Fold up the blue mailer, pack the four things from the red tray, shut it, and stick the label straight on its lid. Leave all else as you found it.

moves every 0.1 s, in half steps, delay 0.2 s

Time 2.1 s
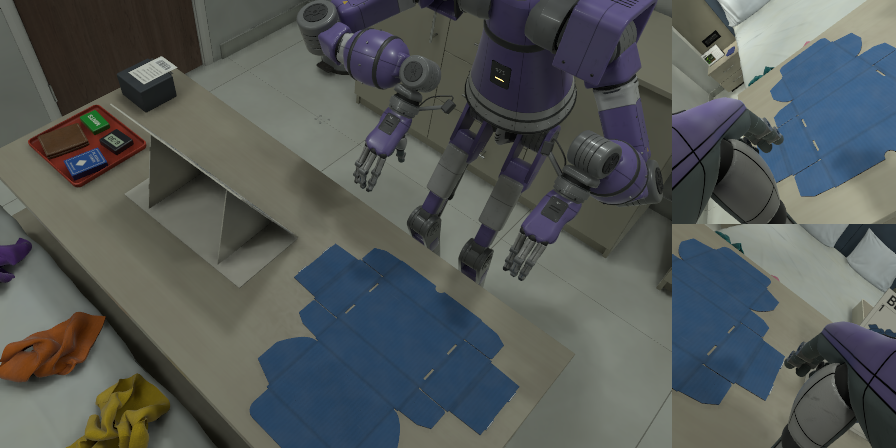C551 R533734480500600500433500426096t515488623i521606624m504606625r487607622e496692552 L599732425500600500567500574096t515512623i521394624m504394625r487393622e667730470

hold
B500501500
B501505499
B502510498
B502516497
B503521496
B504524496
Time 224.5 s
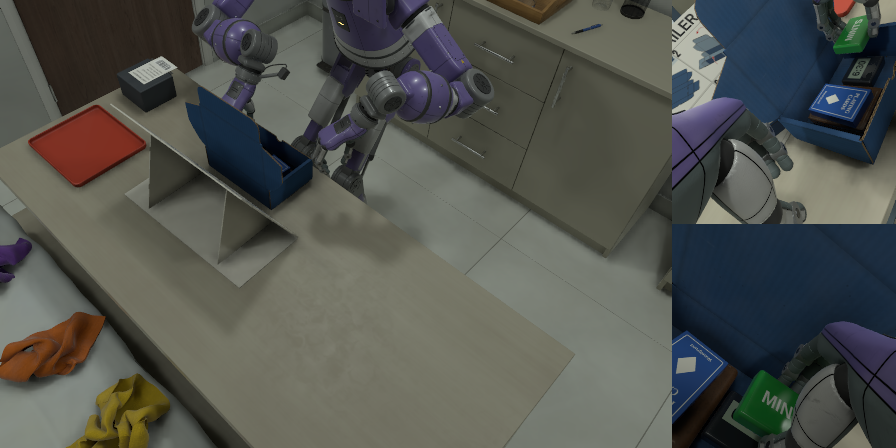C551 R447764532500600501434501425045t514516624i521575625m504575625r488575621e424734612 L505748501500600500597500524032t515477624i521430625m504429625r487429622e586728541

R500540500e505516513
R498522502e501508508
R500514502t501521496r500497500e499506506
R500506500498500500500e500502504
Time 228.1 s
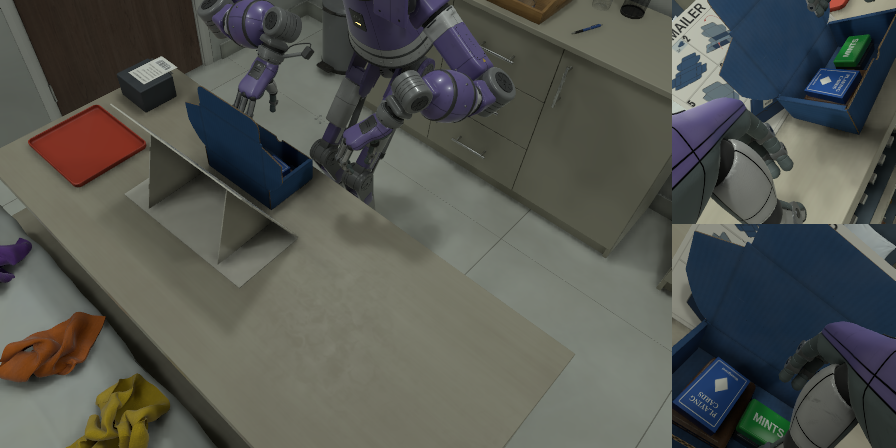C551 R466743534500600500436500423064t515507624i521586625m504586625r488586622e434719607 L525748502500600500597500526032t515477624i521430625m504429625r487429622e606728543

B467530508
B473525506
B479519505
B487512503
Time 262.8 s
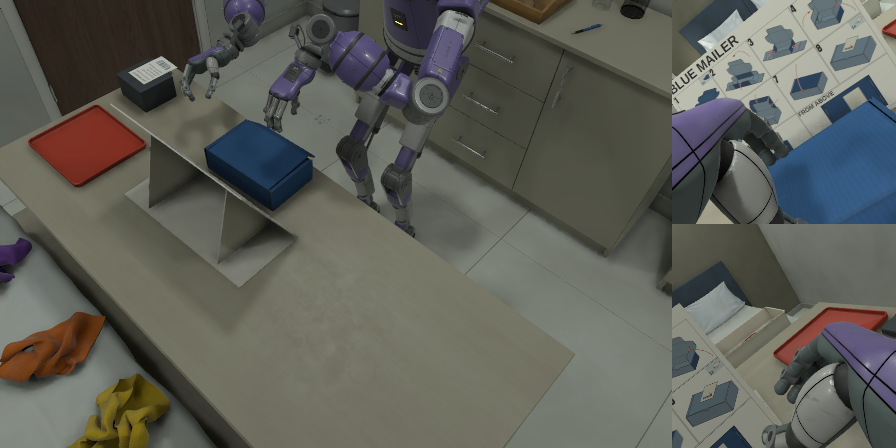C551 R419747557498544410400500502030t515524624i521570625m505569625r488570622e443724673 L476741531487598483562521576069t515495624i521411626m504411625r488410622e561727528

R515518476 L525530529473500521500
R513520477 L523532527475500521500
R513520477 L519536524473500523500e537528514
R515520476 L516540520473500523500e534526516
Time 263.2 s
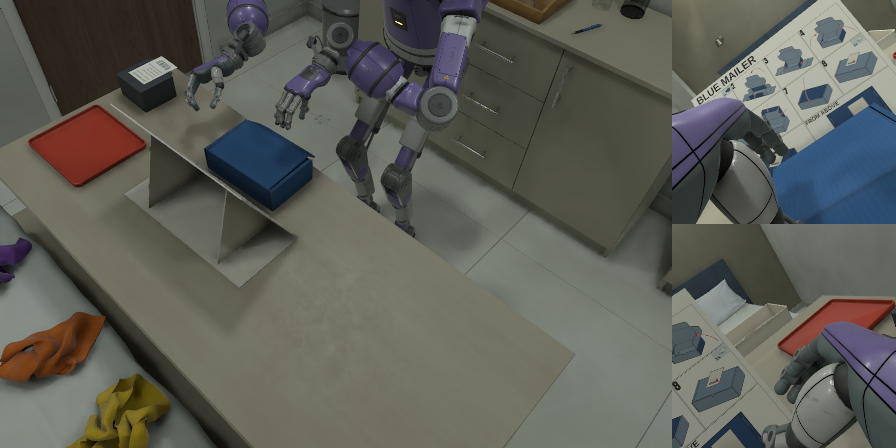C551 R422751552498544410400500502030t515524624i521570625m505569625r488570622e444728668 L480747536473591467557542570070t515496624i521411626m504411625r488410622e570735531

R515518476 L512542515473500521500e530526517
R513520477 L511546511473500521500
R513520477e507514475 L507548509473500521500
R515520477e507514475 L505550507473500521500
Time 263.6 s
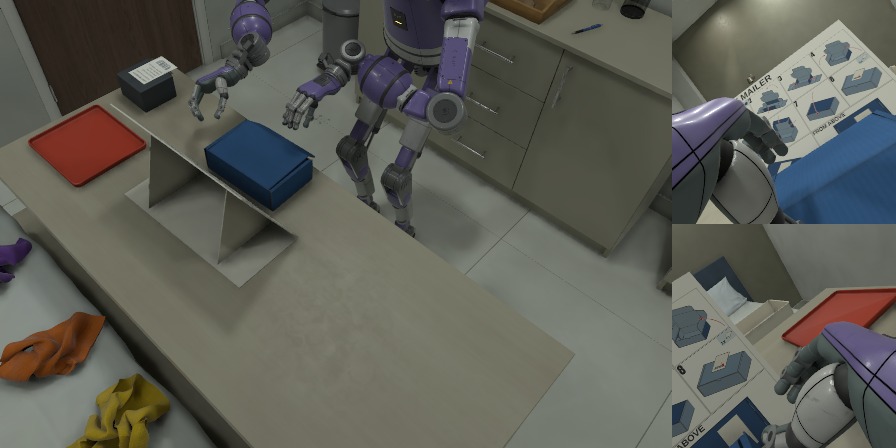C551 R425755547499544410400500502030t515524624i521570625m505569625r488570622e446733663 L483755540460577450549564559070t515496624i521411626m504411625r488410622e576740535

R514520479e511516477 L505550507473500523500
R514522483e512516481 L504548504475500521500
R509522491e509512489 L489534487484502514500
R502520496e507508495 L473518469
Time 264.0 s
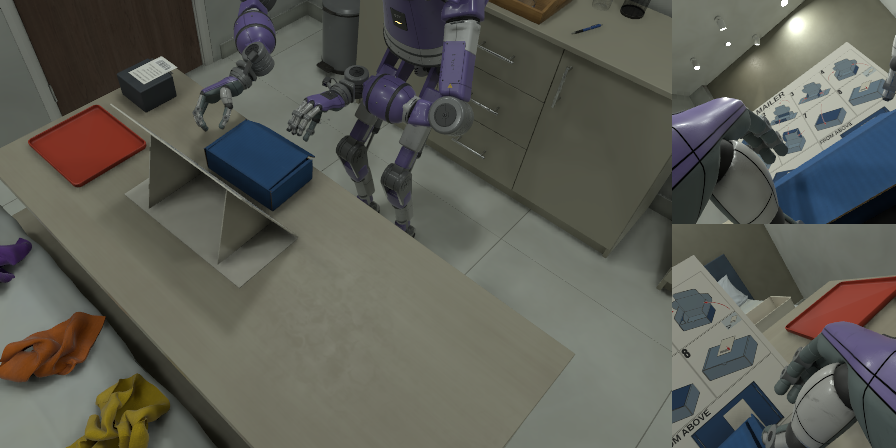C551 R428760542498544410400500502030t515524624i521570625m505569625r488570622e448736659 L483764541449558437537581545070t515496624i521411626m504411625r488410622e579746540

R500516500e504506498 L466506460
R500512500 L468502464
R500510500t497500500 L482500478
Rt495500500
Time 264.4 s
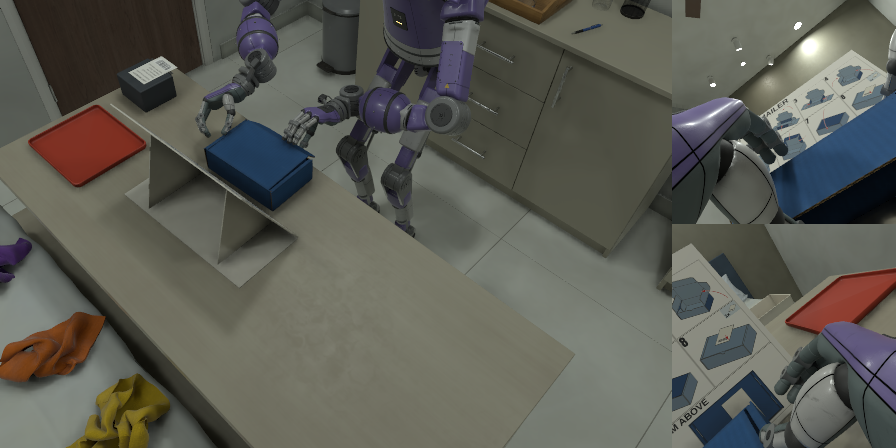C551 R428763542498544410400500502030t519524624i521570625m505569625r488570622e449737658 L478768535446553435534585541070t515496624i521411626m504411625r488410622e575745539

Rt494500500
Rt493500500
Rt492500500
Rt491500500
L498502498
Rt490500499 L498504498
Rt490500499
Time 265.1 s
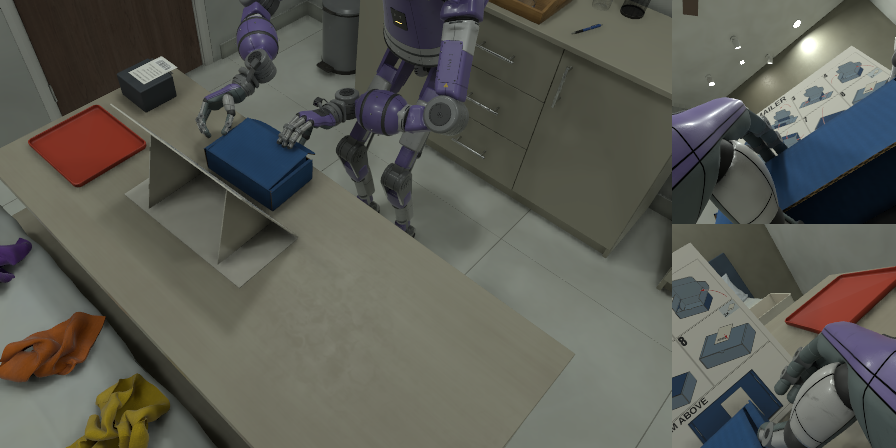C551 R428763542499544410400500502030t518525625i521570625m505569625r488570622e449737658 L477768533446553435534585541070t515496624i521410626m504410625r488410622e575744539

Rt489500499 Li500501500
Rt489500499 Lm500501501
Rt489500499
Rt488500499 L498496500
L498488500i500502500
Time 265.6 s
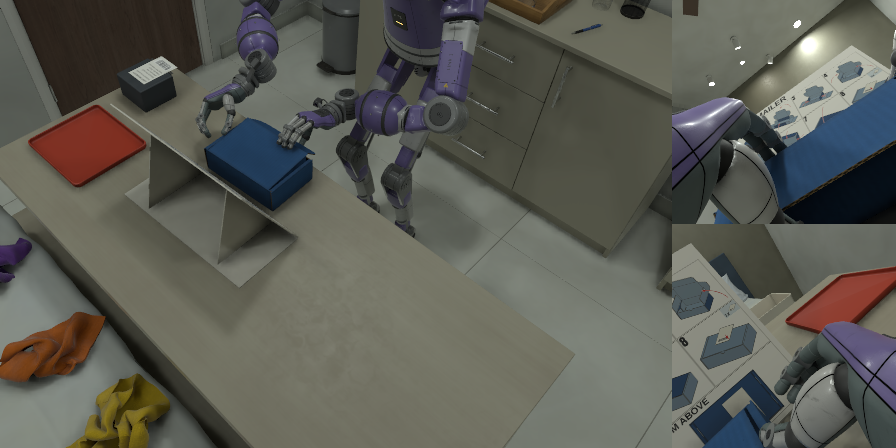C551 R429762541499543410400500502030t517525624i521570625m505569625r488570622e449737658 L477768533446553435534585541071t515496624i521410625m504410626r488410622e575744539

Rt488500499 L500478498
Rt487500499 L500470500i501500500
L500460500i500499500m500500499e497486488
Rt487500499 L500452500e498484486
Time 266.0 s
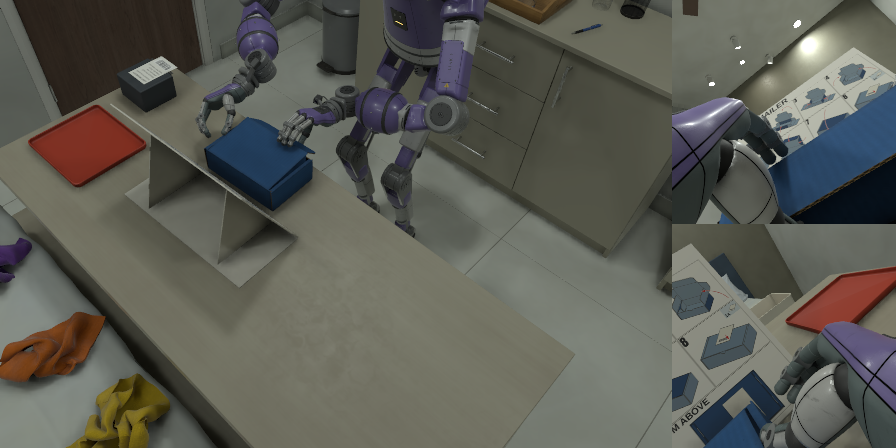C551 R429762541499543410400501502030t517525624i521570625m505569625r488570622e449737658 L477764533446553435534585541070t515496624i521411625m504411626r488410622e576743538

Rt487500499 L498448500e498484486
Rt487500499 L498444498e496484485
L494440495e494482483
Rt486500499 L493442493e492482485
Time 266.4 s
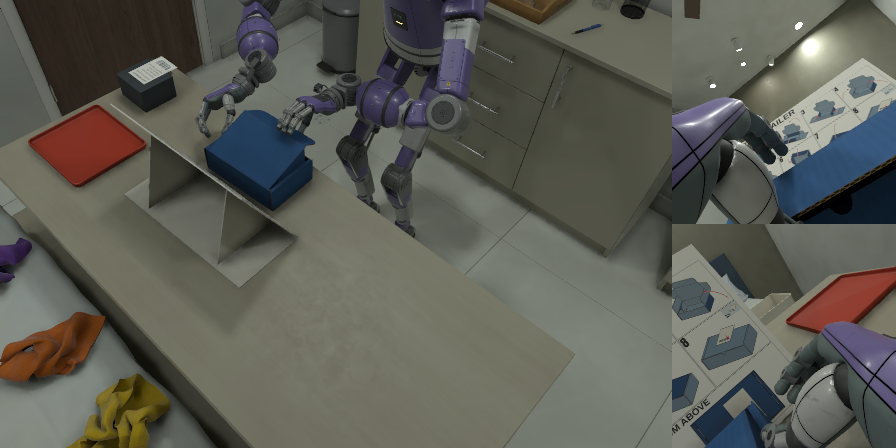C551 R429762541499543410400501502030t516525624i521570625m505569625r488570622e449737658 L477753533446553435534585541070t515496624i521411625m504411625r488410622e575740535

L491444489e489482487
L491454489e491484487
Rt486499498 L491464491e491488491
hold
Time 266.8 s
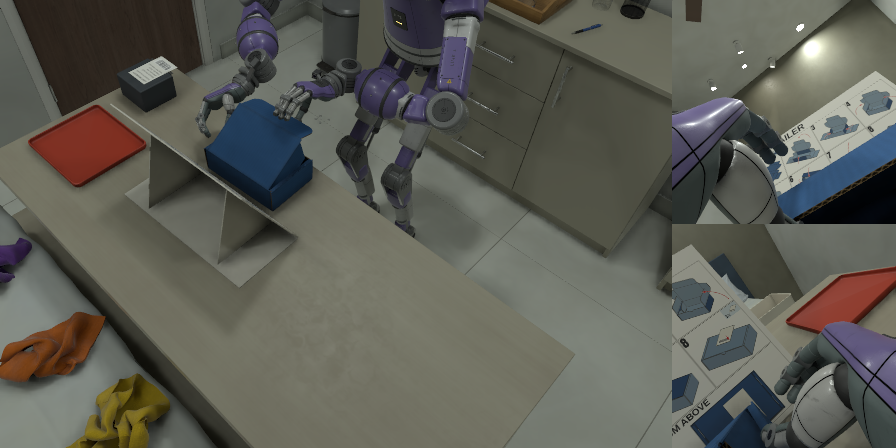C551 R429762541499543410400501502030t516525625i521570625m505569625r488570622e449737658 L475740531446553435534585541070t515496624i521411625m504411625r488410622e574736531

hold
Rt485499498
hold
L507498509505500494500i500505500m500505500r500504500
L523496527516500486500
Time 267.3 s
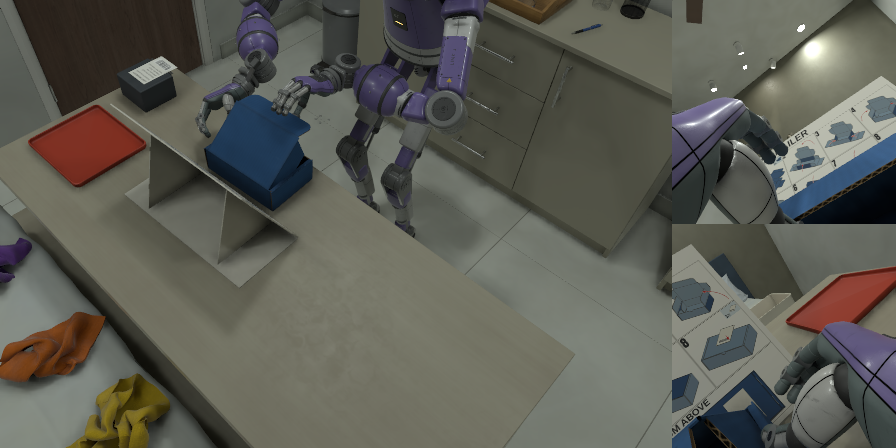C551 R428762541499543410400501502030t516524624i521570625m505569625r488570622e449737658 L475739531446554435534584541070t515496624i521411625m504411625r488410622e573735531

L525490529525500479500i500505500m500505500r500504500
L512484515527500477500i500505500m500505500r500505500e485486494
L500478502527500479500t500496500i500501500m500501500r500505500e475478489
Rt485500499 L494478495527500477500t500490500i500503500m500501500e471476489
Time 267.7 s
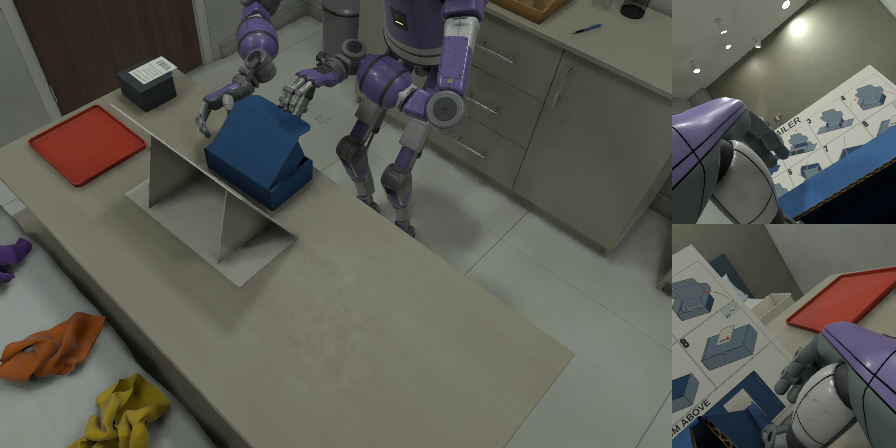C551 R428762541499543410400501502030t515524624i521570625m505569625r488570622e449737658 L479737536454569444544572553064t515496624i521417625m504417625r488415622e572735531

L491478491527500477500t500495500m500502500e469478490
L489480489527500477500t500495500m500502500e469476492
R500514502 L487488487527500477500t500496500i500503500m500502500e471478493
Rt485499498 L486494484527500477500t500498500i501500500
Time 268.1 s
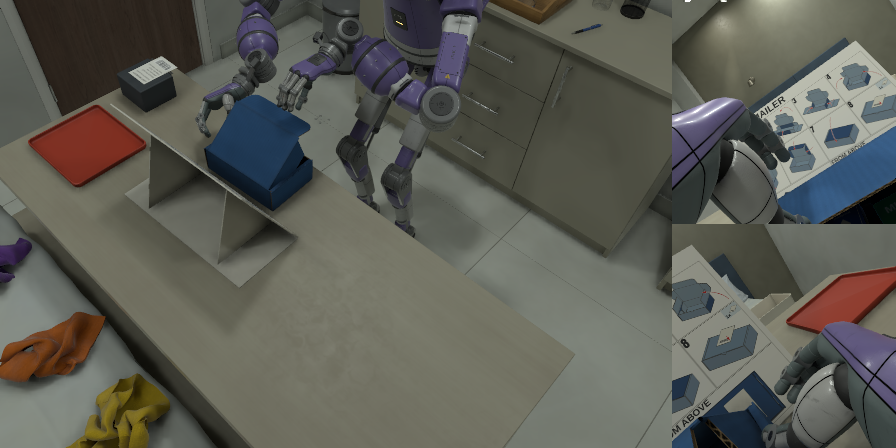C551 R428762541499543410400501502030t515525625i521570625m505569625r488570622e449737658 L478734535467585460554552566054t515489624i521420625m504419625r488419622e566730528

L486500482527500479500i500499500
Rt486499498 L484506478525498479500i500499500
Rt486499498 L480510478527500477500
L480512478527500477500
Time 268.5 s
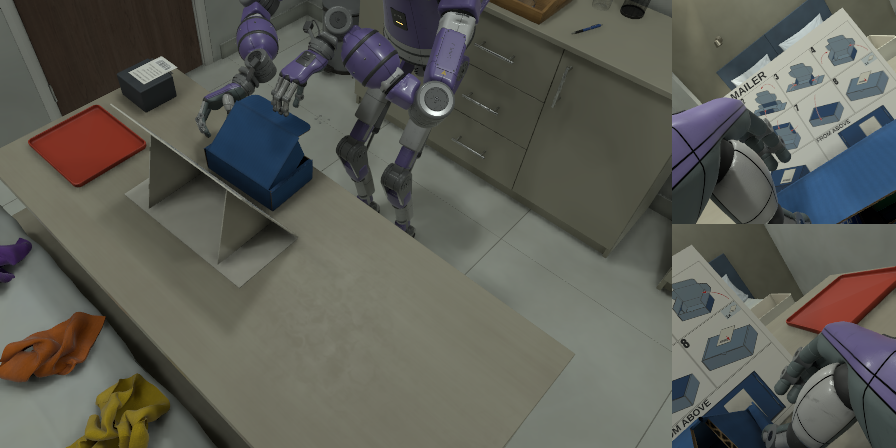C551 R429762541499543410400501502030t515525624i521570625m505569625r488570622e449737658 L476734532482596477561529574052t515487624i521420625m504420625r488419622e560726528

L480514478527500479500
L480514478527500479500
Rt487499499 L486510484520500482500
L493506491
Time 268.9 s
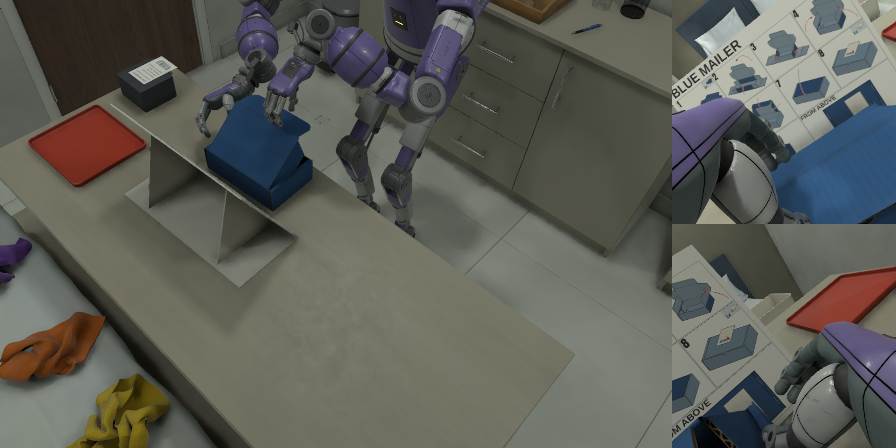C551 R428762541499543410400501502030t515524624i521570625m505569625r488570622e449737658 L472737528500600500563500577052t515487624i521420625m504420625r488419622e554723528

L498502496502500498500
Rt487499499
hold
Rt488498499 L496508500502500498500
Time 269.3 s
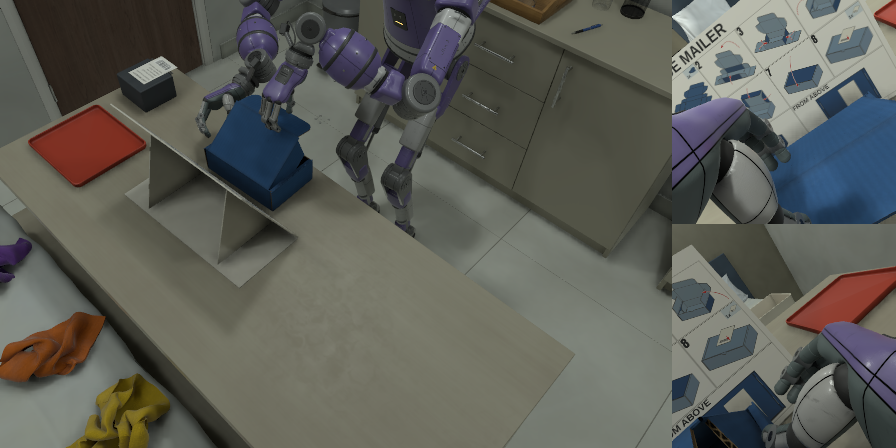C551 R429762541499543410400501502030t515525624i521570625m505569625r488570622e449737658 L472737527502600502564497577052t515487624i521420625m504420625r488419622e552722529

L496518496509500493500
L496524496513500491500e494496501
L496522496511500493500
Rt488498499 L496518498500500500500
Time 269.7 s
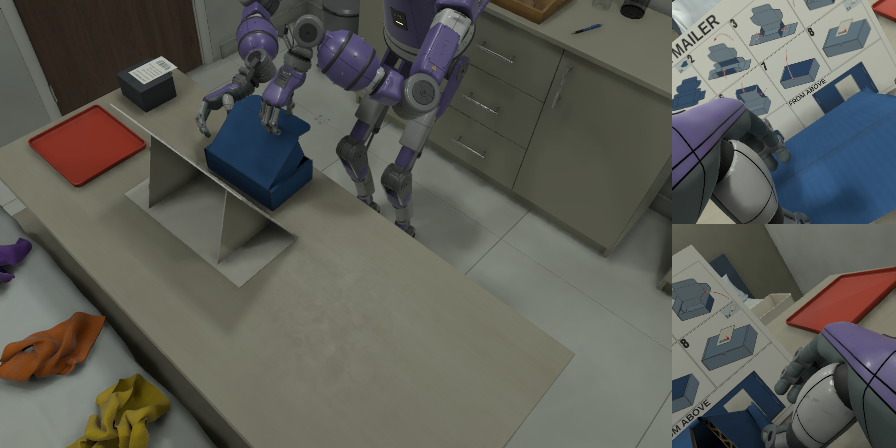C551 R428762541499543410400501502030t515524624i521570625m505569625r488570622e449737658 L472740527506600507563491577052t515487624i521420625m504420625r488419622e552722529

L500518500485498510500
L502516502476498519500
L502518502473500523500m500499500
Rt489498499 L500518500473502521500
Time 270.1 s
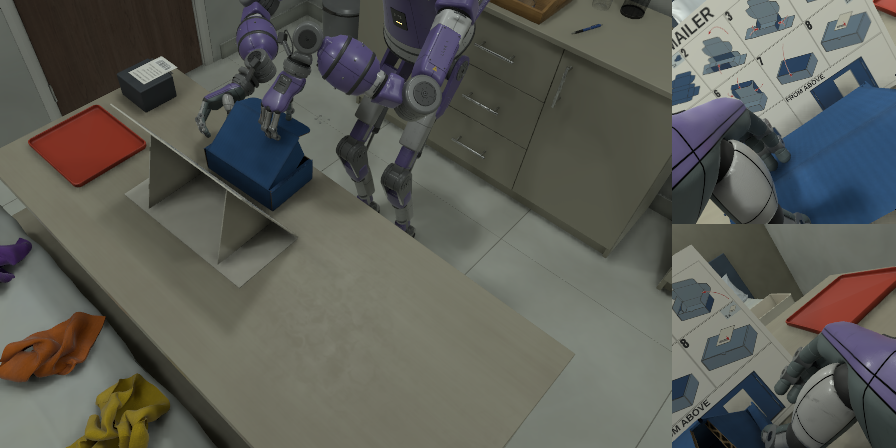C551 R428762541499543410400501502030t516524624i521570625m505569625r488570622e449737658 L472744526500600499563501578052t515487624i521420625m504420625r488419622e555725529

L498520500476500519500t500499500
L496522498480500518500
L495522493484500514500
L493524491487500511500t500498500
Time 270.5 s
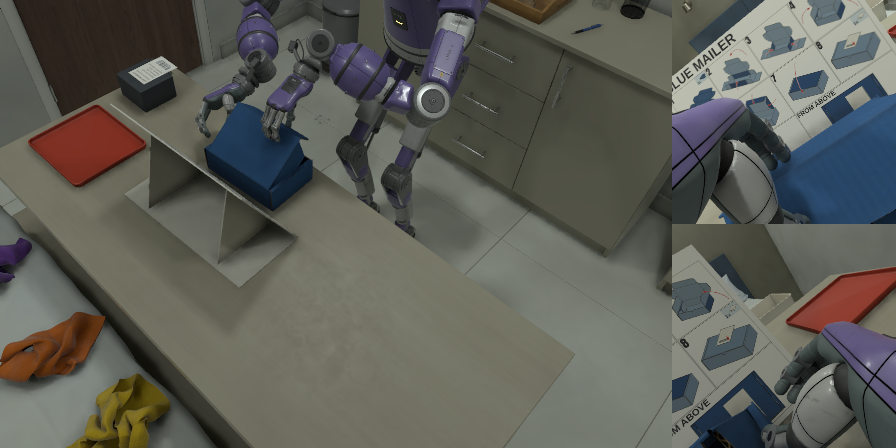C551 R428762541499543410400501502030t516524624i521570625m505569625r488570622e449737658 L471748526484597481561525575054t515488624i521420625m504419625r488419622e562730530

Rt489498500 L491524489491500507500t500497500
L491524489493500505500
L495524491491500507500t500496500e512508501
L498524496e514508502
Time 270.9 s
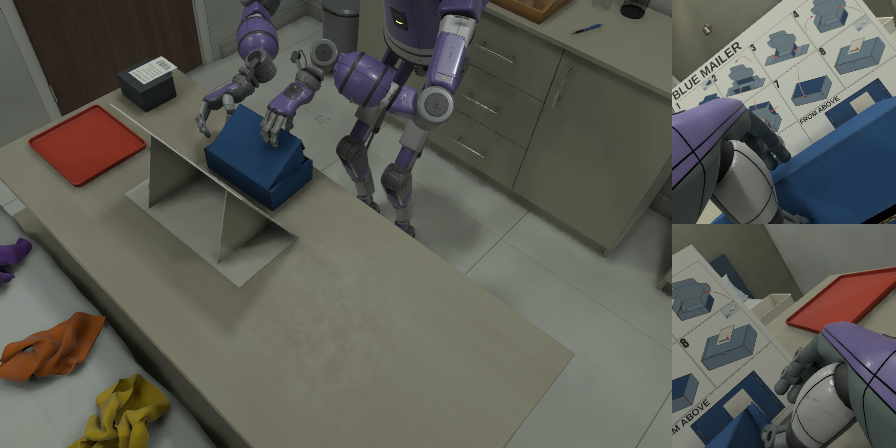C551 R428762541499543410400501502030t516524625i521570625m505569625r488570622e449737658 L469752524479594474560533573054t514489624i521420625m504419625r488419622e564733531

L500524498496500504500t501495500e509510505
L502522500t501494500e508508505
L502520500502498498500
Rt489497499 L502516500507500495500
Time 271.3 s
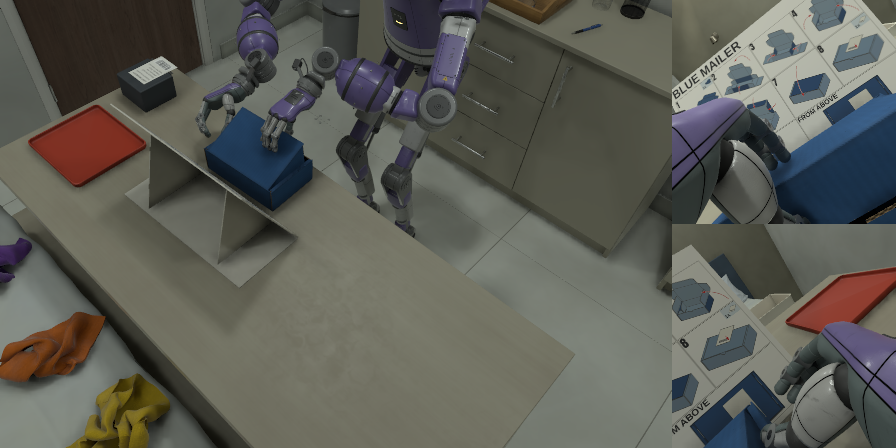C551 R428762541499543410400501502030t516524625i521570625m505569625r488570622e449737658 L470756525477593472559536572053t515488624i521420625m504419625r488419622e566735532

L502516500509500493500t500495500
L500514500507500495500m500501500
Li500502500r500505500
Lt500491499i500504499
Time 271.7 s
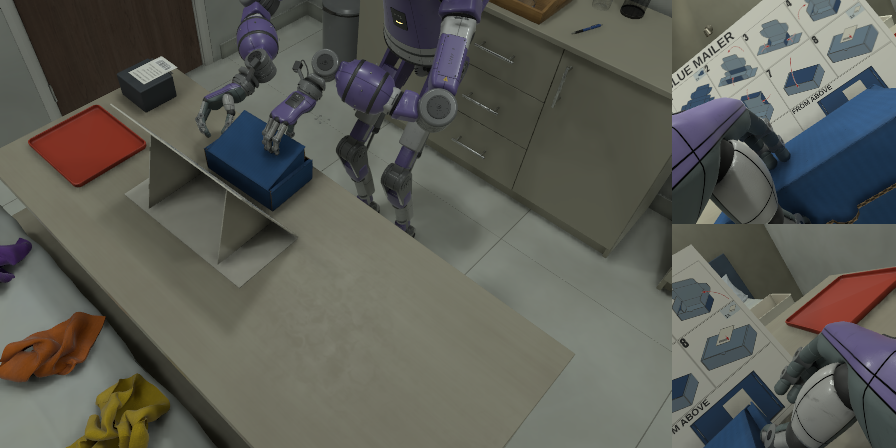C551 R428762541498543410400500502030t516524625i521570625m505569625r488570622e449737658 L471758525480595476560532573055t515489625i521419625m504418625r488419622e566735532

hold
Li500504500m500502500
L500506498507498493500i500503500r500502499
R500512500 L502504500515500488500
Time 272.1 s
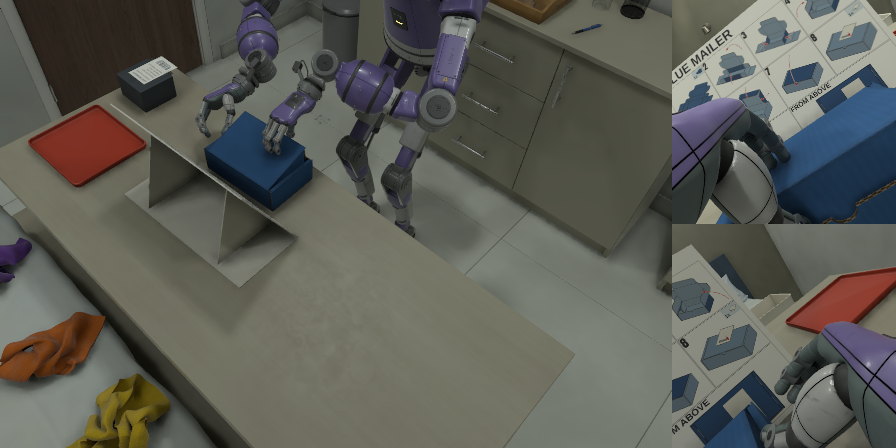C551 R428762541498543410400500502030t516524625i521570625m505569625r488570622e449737658 L471758525480595476560532573054t515489624i521420625m504418625r488423622e566735532

R500506498 L506502505522500482500m500503500
R500496498 L509504511525500479500t501493500i500504500
R496484504 L511504513525500479500t501494500i500505500m500504500
R487474513t492498499 L511506513522500480500t500499500i500502500r500495500
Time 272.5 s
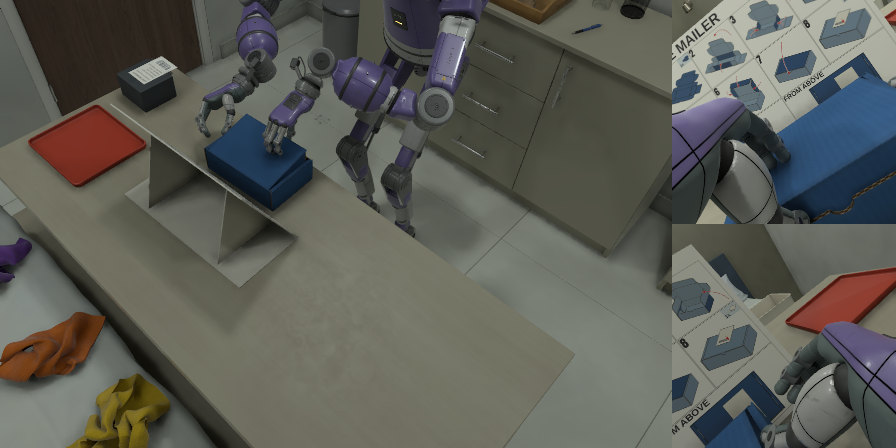C551 R428761541499544410400501502031t514524624i521570625m505569625r488570622e449737658 L472758527491599488563515576046t515481624i521421625m504419625r488425621e563733532

R474462533t497499499 L509510513515500488500t500507500i500497500m500500501
R463452562t505501500e473452561 L507514509
R471464557t508502501e480458556 L506514505502500498500i500497500m500499500
Rt507502501e493482523 L502508502i500499500
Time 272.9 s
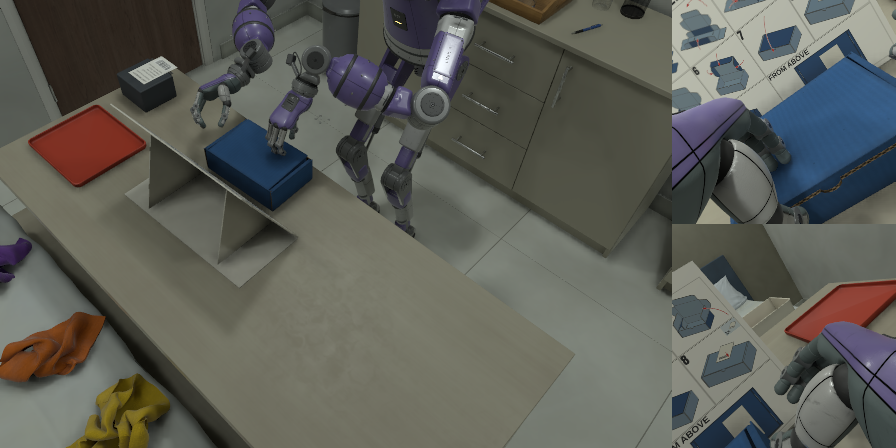C551 R423754548498544410400500502032t508522624i521570625m505569625r488570622e445731665 L474760530500600500563500577050t515485624i521420625m504419626r488420621e561733532

R500498502
hold
hold
L500500500
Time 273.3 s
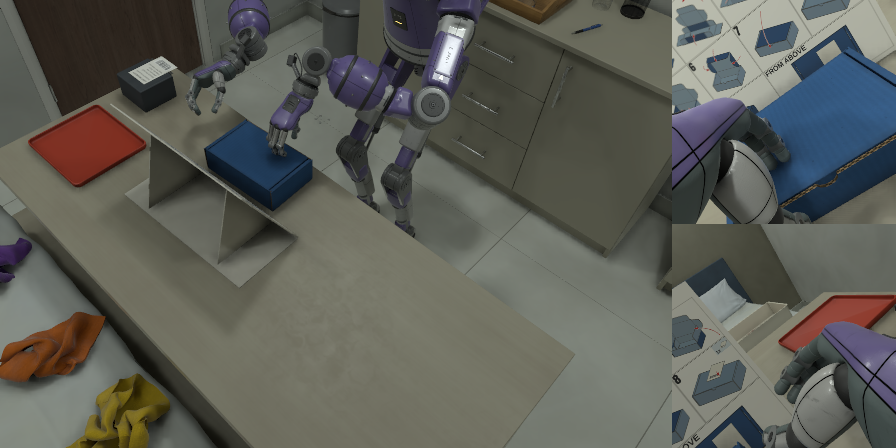C551 R422752552498544410400500502030t514524625i521570625m505569625r488570622e444728668 L475761530500600500563500577052t515487624i521419625m504419625r488420621e561733532

Li500500501m500502501
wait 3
R500498504 L500504500
R496490514 L500506500i500500499
R482468538 L502512502
R469448559 L502516502
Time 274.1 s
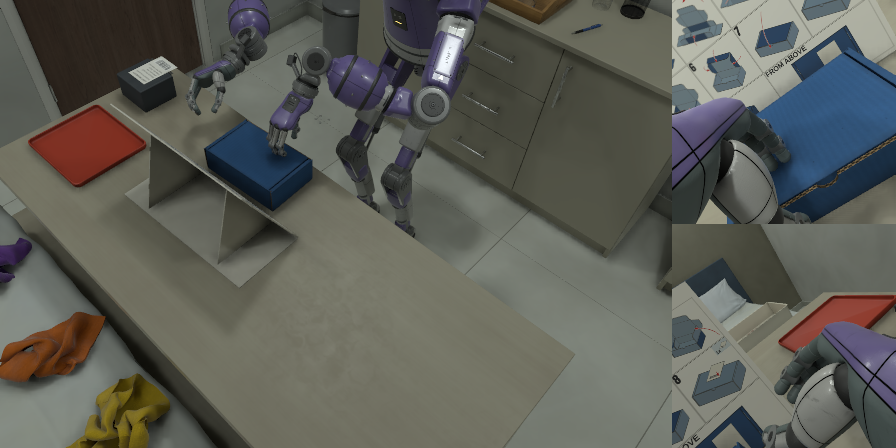C551 R422752552498544410400500502030t514524625i521570625m505569625r488570622e444727670 L474761530500600500563500577052t515487624i521420626m504420626r488420621e561733532

R477460544 Lm500500499
R492484517
R500500500
hold
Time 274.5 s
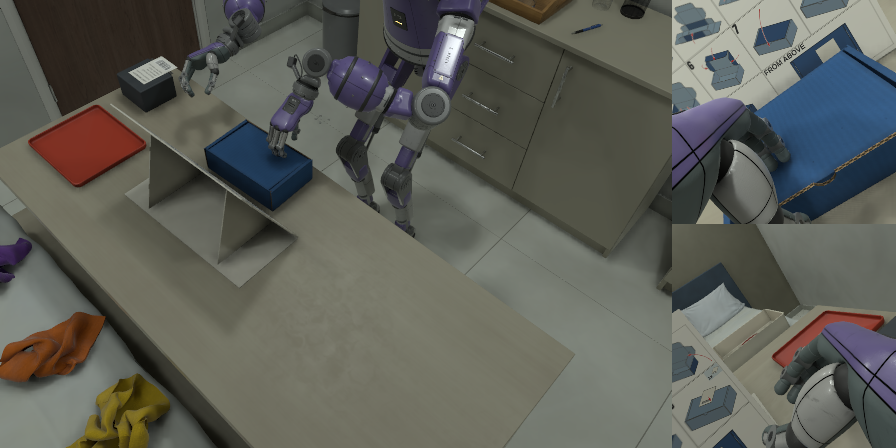C551 R417744561498544410400500502030t515524625i521570625m505569625r488570622e442720678 L475762530499600499563501577052t515487624i521419625m504419625r488420621e562734533

Li500500501m500500501
Rt501496501i500505502m500496498r500499499
Rt500485502i498517502m500483486r500488493
Rt500473501i496528500m501477470r501474476
Rt500470498i495528497m502481460r502472456
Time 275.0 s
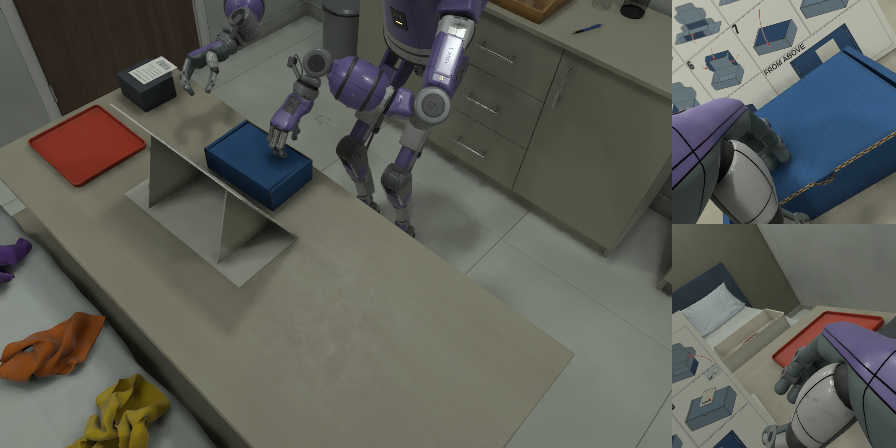C551 R418744561498544410400500502033t515522625i521573627m505566624r488569621e442720678 L475762530499600499563501577052t515487624i521420626m504420625r488420621e562734533

Rt500479496i496518496m502492466r502484458
Rm501497484r501497472
Rt500496499m500499494r501500491
Rm500500497r500501495
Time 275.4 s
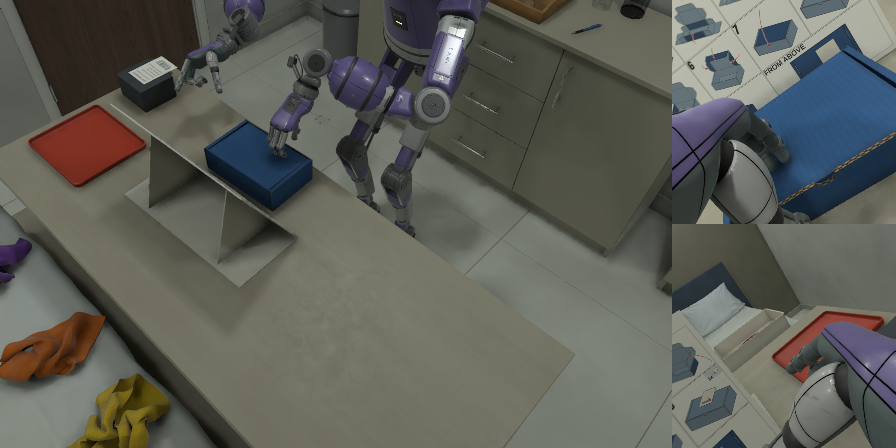C551 R418744561498544410400500502069t515490624i515604624m506544579r490539574e442720678 L474762530499600499563501577052t515487624i521420626m504420625r488420621e562734533

hold
R498500502t500506501i500498500 Lt500498500i500502499m500502500r500501501
R492500521507498511500t500512501i500493501 L500490500t500495500i500505500m500505500r500505501
R484498549516494522500t500515501i500488501 L502470500
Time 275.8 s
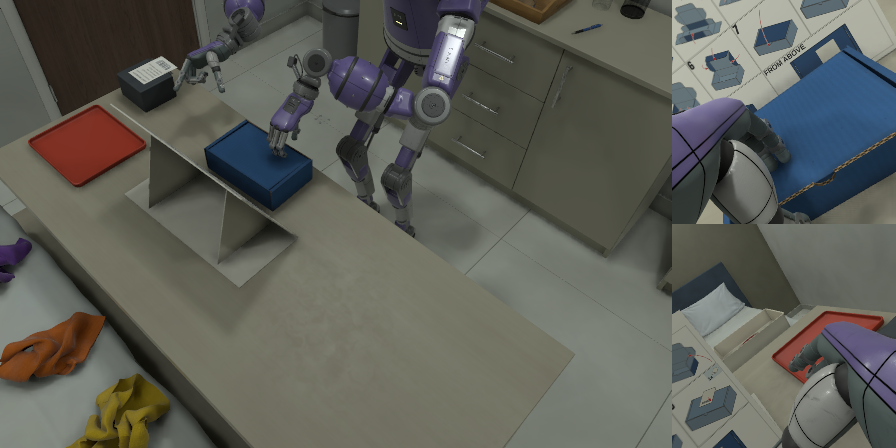C551 R418744561498544410400500502071t515488623i515605624m506543575r490540566e442720678 L474762530499600499563501577052t515487624i521420626m504420625r488420621e562734533

R480496566521490529500t500513500i500491499 L501464494500506500500t500499500i500501500m501500500r500504500
R480498570523490529500t500512500i500494499 L501478490500514500500t500494500i500503500m500501500
R480498568523490529500t500513500i500493499 L502486484500520500500t499498500i500501500
R480498566523490529500t500513500i500489500 L502488484500522500500t500496500i500503500m500502500
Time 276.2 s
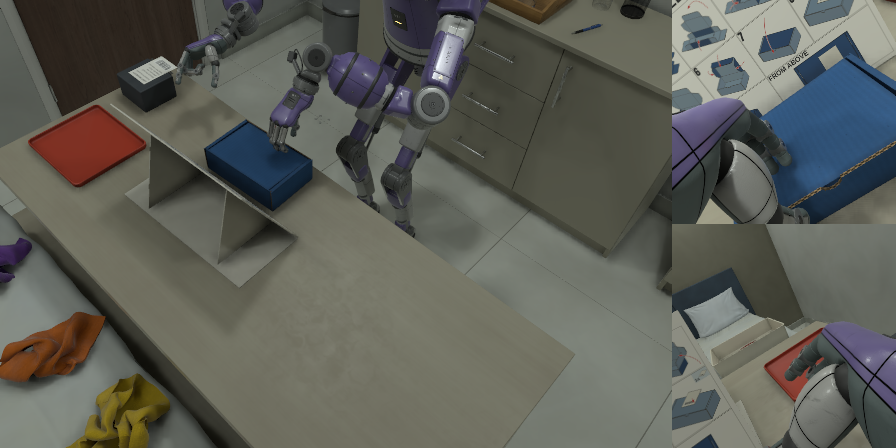C551 R414744572495554416401484496047t515505624i515590626m506544575r490540566e443711689 L475757530500600500566500575044t516483624i521424625m504423625r488425622e562731531

R480498566523488529500t500511500i500488500 L502490486500520500500t500501500i500500499m500501500
R482500566523490529500t500509500i500488500 L501490488500520500500i500499500
R480498568523490529500t500508500i500488500 L502490486500520500500i500499500
R480498566521490529500t500500499i500497500m500500499 L502490484500520500500
